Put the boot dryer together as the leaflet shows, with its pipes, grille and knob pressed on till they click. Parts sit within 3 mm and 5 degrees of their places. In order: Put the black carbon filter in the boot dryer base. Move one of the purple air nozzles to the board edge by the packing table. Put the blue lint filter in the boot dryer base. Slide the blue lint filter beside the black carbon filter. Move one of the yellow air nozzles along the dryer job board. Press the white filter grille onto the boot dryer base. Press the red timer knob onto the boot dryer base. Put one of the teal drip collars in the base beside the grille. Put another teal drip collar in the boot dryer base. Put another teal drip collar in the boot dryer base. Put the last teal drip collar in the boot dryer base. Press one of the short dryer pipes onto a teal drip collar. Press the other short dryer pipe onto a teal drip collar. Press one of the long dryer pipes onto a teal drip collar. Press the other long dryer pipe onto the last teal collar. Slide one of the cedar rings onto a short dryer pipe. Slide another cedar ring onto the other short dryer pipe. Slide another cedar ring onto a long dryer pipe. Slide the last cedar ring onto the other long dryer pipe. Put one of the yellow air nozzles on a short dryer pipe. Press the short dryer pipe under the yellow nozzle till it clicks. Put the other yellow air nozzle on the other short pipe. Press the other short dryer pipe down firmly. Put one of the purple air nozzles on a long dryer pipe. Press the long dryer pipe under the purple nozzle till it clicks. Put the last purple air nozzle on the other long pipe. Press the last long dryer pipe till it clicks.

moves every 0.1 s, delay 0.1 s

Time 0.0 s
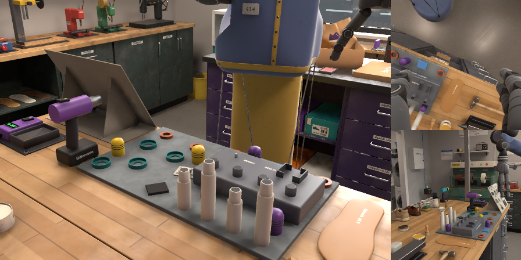C524 R617550491500600500595500470152t500408677i515590678m485590678e517457534

R500499501
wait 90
B500501499
B502507495
B505516488
B509527480
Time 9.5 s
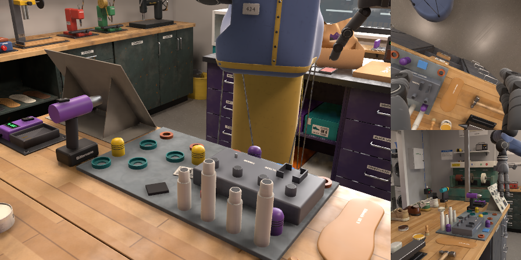C524 R616550490500600500595500469152t500408677i515590678m485590678e518457534

B512538473
B515547467
B518552462
B520557458
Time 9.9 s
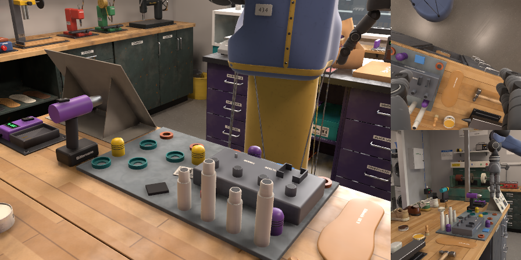C524 R617550478500600500592500462152t500408677i515590678m485590678e522457529

B521562455
R501499501 B521561456
B521559457
B519556460
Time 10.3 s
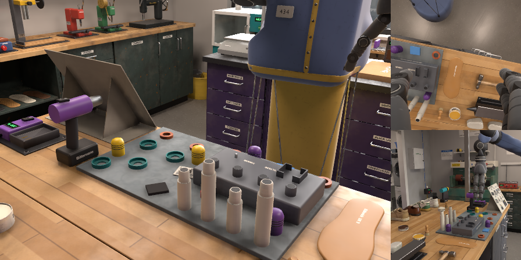C524 R614550456500600500586500449152t500408677i515590678m485590678e526457521

B517551463
B514544469
B511534476
B508523483
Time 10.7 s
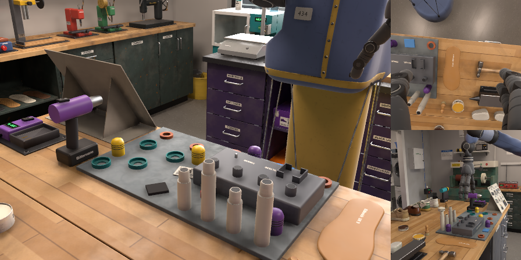C524 R610550440500600500580500440152t500408677i515590678m485590678e529457514

B504512491
hold
hold
hold
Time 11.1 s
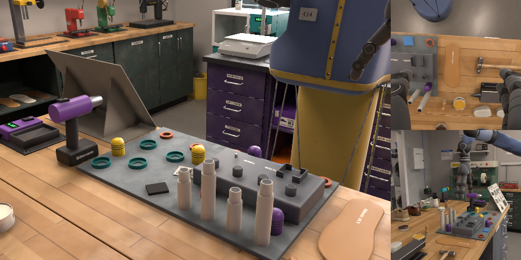C524 R608550437500600500579500438152t500408677i515590678m485590678e529456512

hold
hold
hold
hold
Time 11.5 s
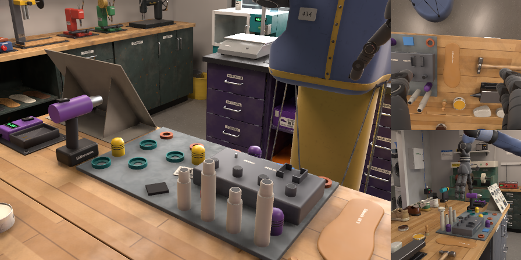C524 R608550437500600500579500438152t500408677i515590678m485590678e530457512

hold
hold
hold
hold
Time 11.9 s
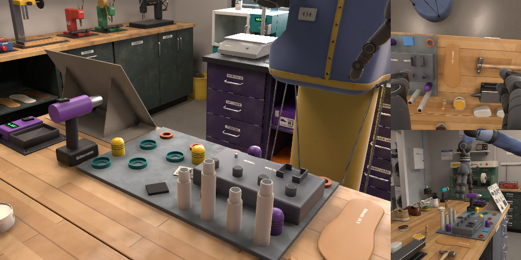C524 R608550437500600500579500438152t500408677i515590678m485590678e530457512

hold
hold
hold
hold
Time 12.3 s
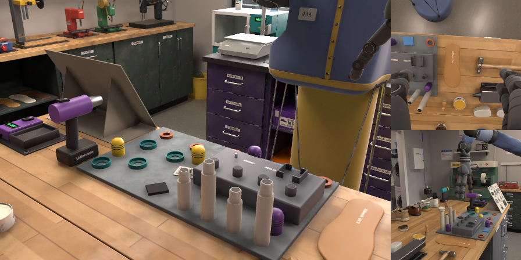C524 R608550437500600500579500438152t500408677i515590678m485590678e530457512

R492500509t500503500i500497500m500497500e492488509
R481502517499500501500t500512500i500489500m500489500e484475520
R470503527i500488500m500488500e477465531
R462504534499500500500t500510499i500490499m500490499e474460538
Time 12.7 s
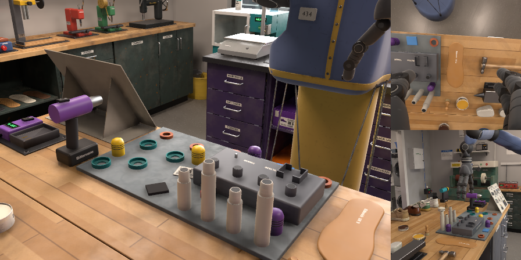C524 R604551440499600499579500438150t500413677i515585679m485585679e527451516

R458504537499500500500t500507499i500490499m500490499e469467539
R457505537499500501500t500506500i500489500m500489500e462483534
R459506535499500501500t500506500i500488500m500488500e458497530
R459506534t500507500i500488500m500488500e457500530
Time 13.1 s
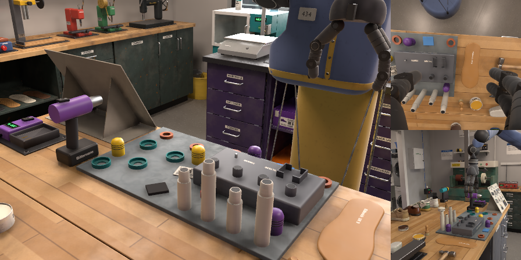C524 R585554457498600497579500438120t500426677i515569678m485569678e514437532

R459505535499499501500t500507500i500488500m500488500e459501531
R460505536t500508500i500488500m500488500e461501533
R461506536500500501500t500508500i500488500m500488500e464502533
R461505534500500502500t500509500i500488496m500488496e465503534
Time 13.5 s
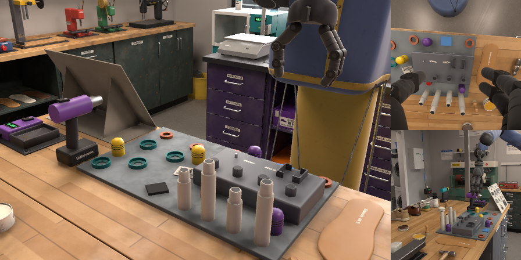C524 R566557472497600495579499439096t500435677i515554678m485554678e495437547

R460505534499500502500t500509500i500488490m500488490e466504536
R460506535t500510500i500487484m500487484e466505539
R460505536500500501500t500510500i500495493m500495493e467505541
R460505535499500502500t500511494i500497493m500497493e469506542
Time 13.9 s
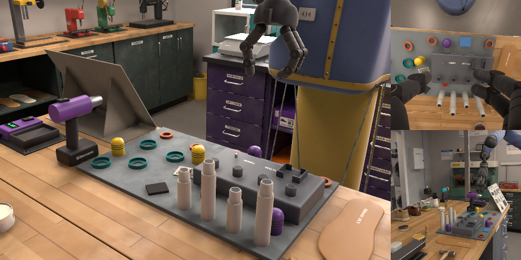C524 R548560487496600493579499439068t500447677i515537665m485537665e480438564

R460505534t500512488e470508543
R461506534500500502500t500512484e470509545
R460506535499500502500t500511494i500496498m500496498e472510548
R461505535t500499501i500500499m500500499e474512549
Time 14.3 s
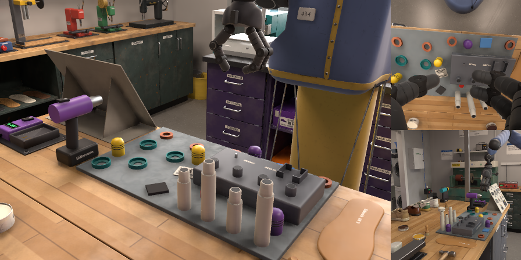C524 R530562502494599491579499439050t500463663i515535661m485535661e467441583

R461505535499500502500t500499498e475514551
R461505534t500503498i500497499m500497499e477515552
R461505535500500502500t500501496i500501500m500501500e479517554
R461505535499500502500e481519556
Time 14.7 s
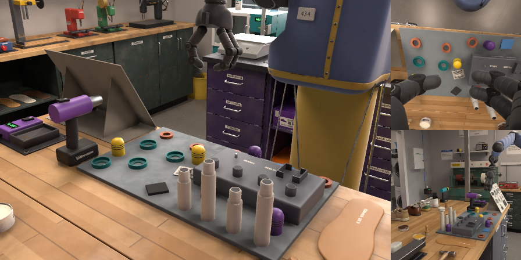C524 R511565517493599489580499439046t500465662i515533660m485533660e457446606

R460506534t500498498i500502501m500502501e483521558
R460505534499500502500e486523558
R460506535e488526559
R460505535499500502500e491528560
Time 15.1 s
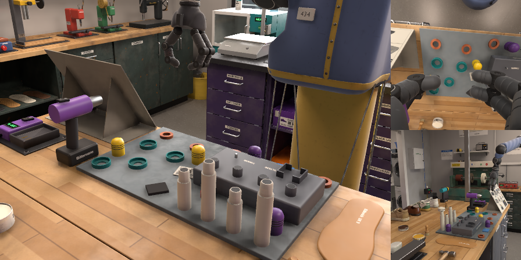C524 R493568533491599486580499440049t500464659i515535661m485535661e450455631

R461505534e493530559
R461505535500500502500e496531558
R460505535499500502500e500533558
R460505535499500502500e503535556
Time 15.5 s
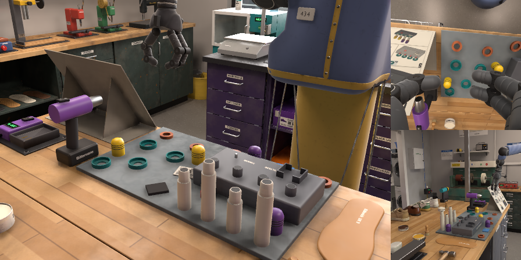C524 R478571546490598485580499440049t500463659i515535661m485535661e447467657

R460505535499500502500e505538554
R459505534499500503500e507539552
R460505534e509537547
R462505533500500502500
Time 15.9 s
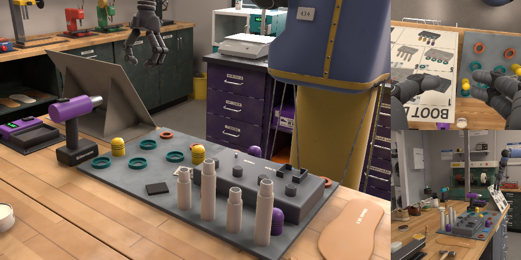C524 R457574563488598482581499441049t500463659i515535661m485535661e449483681

R467503528
R473502523500501502500
R478502518499501502500e510516523
R480502517e510512521
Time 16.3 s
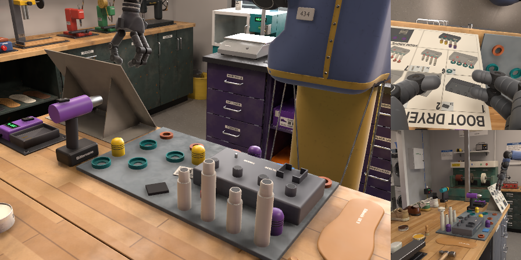C524 R444576574488597481581499441049t500463659i515535661m485535661e453497696

R481500517500500502500e509512519
R485501514e507511516
R493500507500500501500e504506507
Re502502504
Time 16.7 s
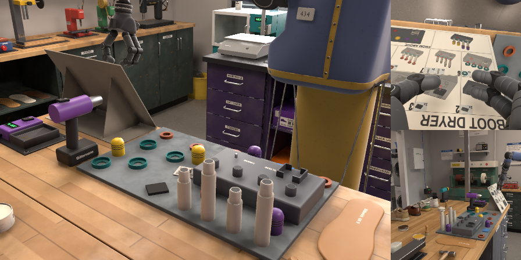C524 R435577581486597480580499441049t500463659i515535661m485535661e457501703

hold
hold
hold
hold
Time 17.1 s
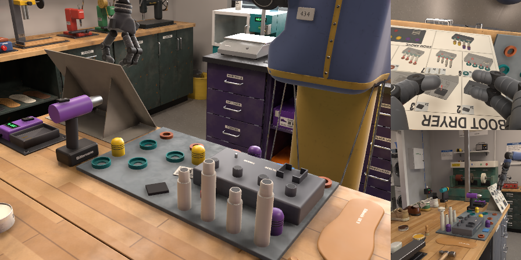C524 R435577581486597480580500441049t500463659i515535661m485535661e457500704

hold
hold
hold
hold
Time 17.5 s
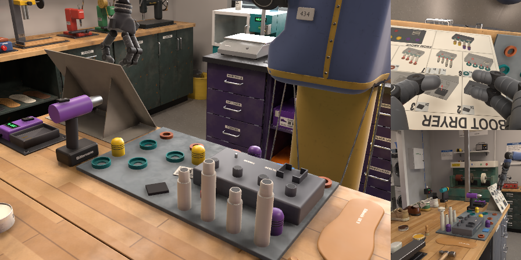C524 R435577581486597480580500441049t500463659i515535661m485535661e457500704

hold
hold
hold
hold
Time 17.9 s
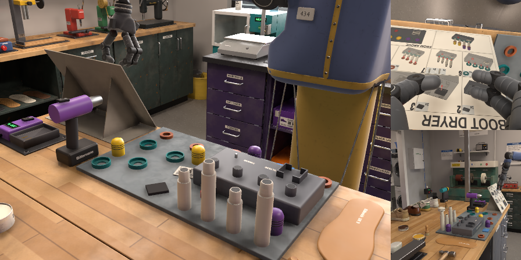C524 R435577581486597480580500441049t500463659i515535661m485535661e457500704

hold
hold
hold
hold
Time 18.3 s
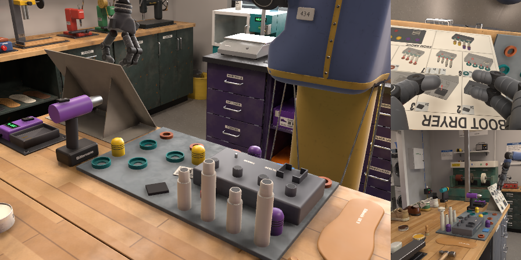C524 R435577581486597480580500441049t500463659i515535661m485535661e457500704

hold
hold
hold
hold
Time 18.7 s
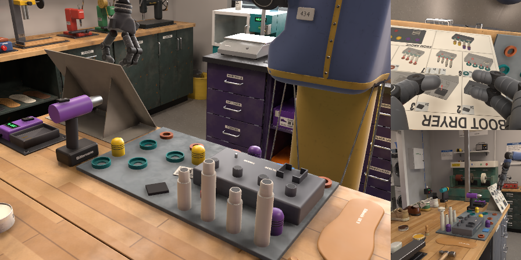C524 R435577581486597480580500441049t500463659i515535661m485535661e457500704

hold
hold
hold
hold
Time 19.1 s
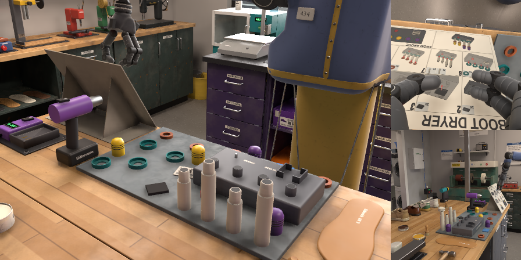C524 R435577581486597480580500441049t500463659i515535661m485535661e457500704

hold
hold
hold
hold
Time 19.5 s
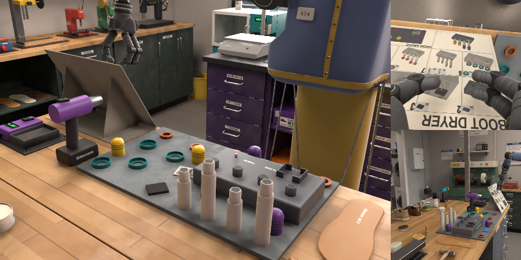C524 R435577581486597480580500441049t500463659i515535661m485535661e457500704

hold
hold
hold
hold
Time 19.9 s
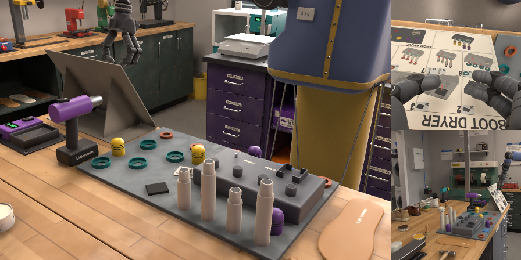C524 R435577581486597480580500441049t500463659i515535661m485535661e457500704

hold
hold
hold
hold
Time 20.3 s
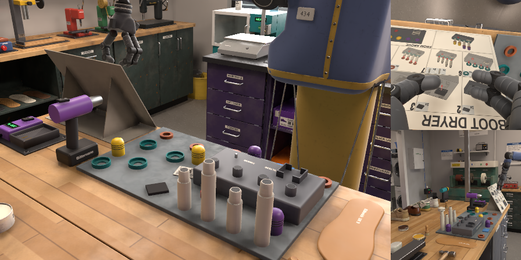C524 R435577581486597480580500441049t500463659i515535661m485535661e457500704

hold
hold
hold
hold
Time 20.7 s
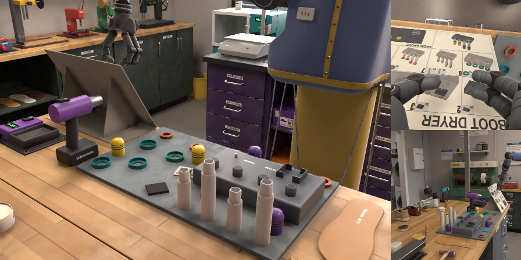C524 R435577581486597480580500441049t500463659i515535661m485535661e457500704

hold
hold
hold
hold
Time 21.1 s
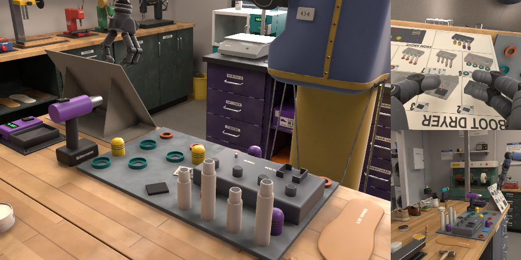C524 R435577581486597480580500441049t500463659i515535661m485535661e457500704

hold
hold
hold
R510498494501496500500
R520498487501491499500e496493490
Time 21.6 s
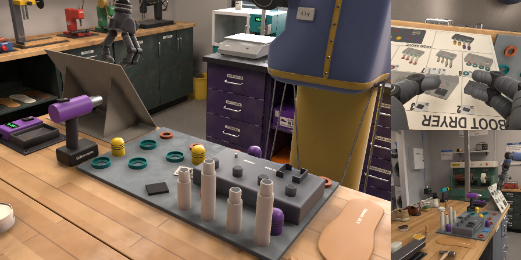C524 R435577581486597480580500441049t500463659i515535661m485535661e457500704

R530497480502486499500e493486483
R537497475503483498500
R540497473503482498500
R540498473503482498500
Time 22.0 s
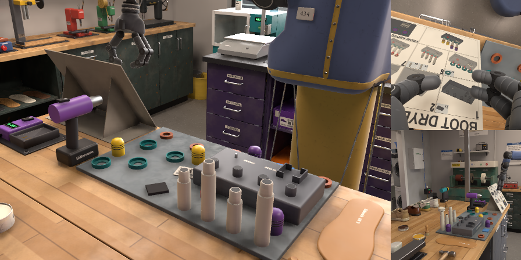C524 R445577575490598481589500454049t500463659i515535661m485535661e454491695

R541498473503481499500e493469466
R540497473503481499500e494468463
R539497473503481498500e495471461
R537497472503481498500
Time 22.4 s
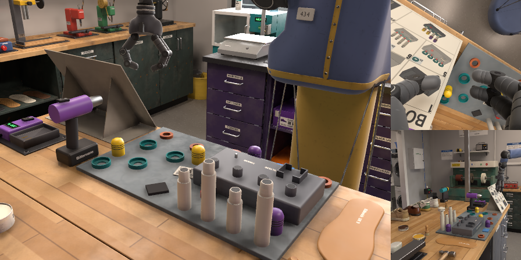C524 R464577562496599486599501483049t500463659i515535661m485535661e451475678

R533498471503481499500e492487458
R529498470502481500500e492493459
R524499471502481499500
R520499470502481499500
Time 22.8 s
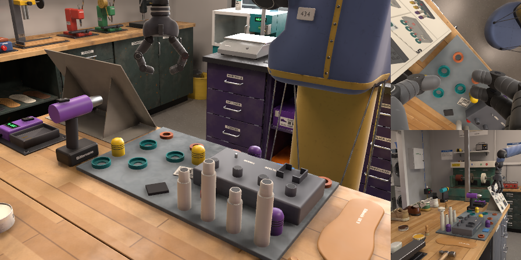C524 R478577549500600491599501512049t500463659i515535661m485535661e448466657

R515499469501482500500
R512500468500482500500
R507500468500481500500e502491465
R503500468500481501500
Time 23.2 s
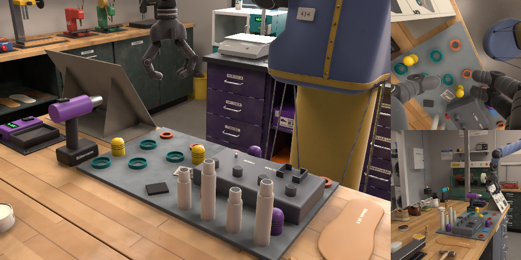C524 R484577536503600494592500539049t500463659i515535661m485535661e448460638

R500500467500481501500
R499501467500482500500
R498500466500481501500e505496467
R497501466500481501500e506495467
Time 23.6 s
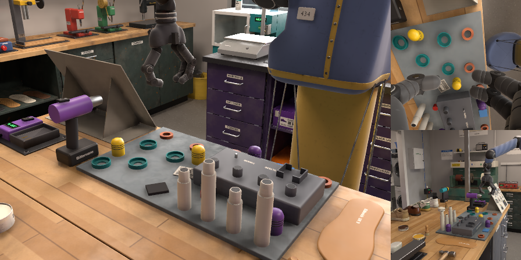C524 R484578523503600496579500561049t500463659i515535661m485535661e449456622

R498500467500482501500e504501469
R498500467500482501500e499512470
R498502467499481501500e500513471
R497502467499481501500
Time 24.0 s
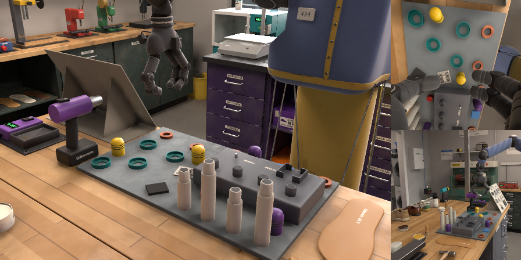C524 R483579506503600498556499583049t500463659i515535661m485535661e451456607

R498501467500482501500
R499500466500481501500
R499501466499481502500
R498500467499482502500
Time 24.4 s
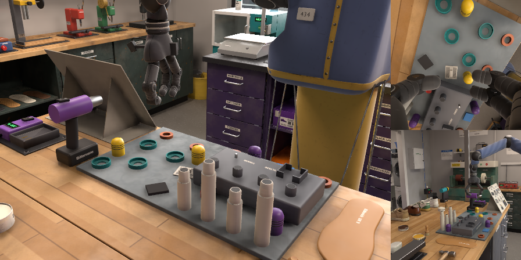C524 R481580492503600500530499595049t500463659i515535661m485535661e455457592

R498500468499482501500e513498469
R498501467499481501500
R498501467499481501500
R498503467499481501500e510510470
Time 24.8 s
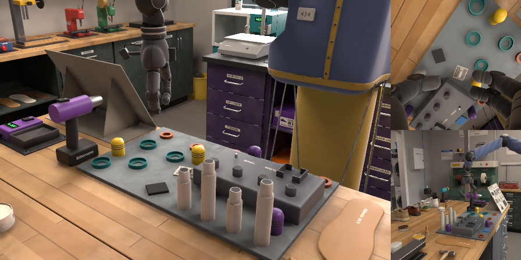C524 R479581477502600500502500600049t500463659i515535661m485535661e461455578

R498511469499483502500e504522471
R498521473499485502500
R499526483499490501500
R501523493
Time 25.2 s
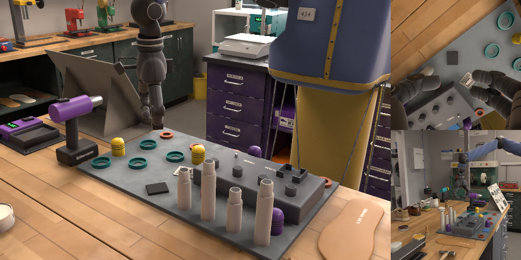C524 R478585465501600500478500598049t500463659i515535661m485535661e464461566

R502513499
hold
hold
hold
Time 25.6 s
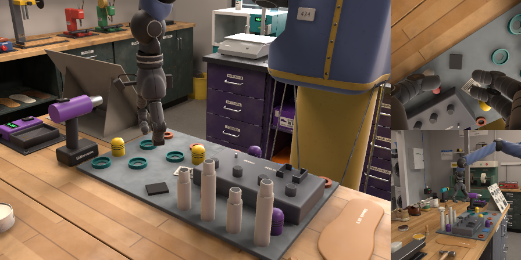C524 R478593461501600500472500596049t500463659i515535661m485535661e464465563

R501499500500499500500
hold
R502504500
R503514500501501501500
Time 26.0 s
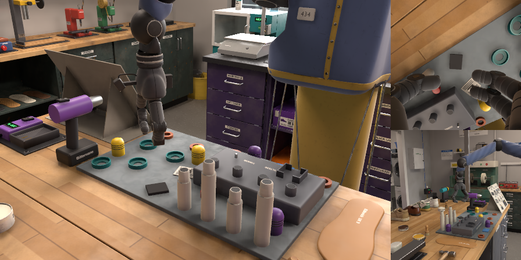C524 R478593461501600500472501596049t500463659i515535661m485535661e464465563

R503528500
R503539500
R503546501e493537489
R502546501e491544491
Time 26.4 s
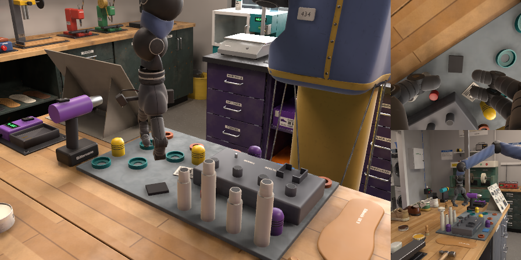C524 R478605461500600501473499596049t500463659i515535661m485535661e464472559

R502541501e493539493
R502530501
R502518501
R502506500
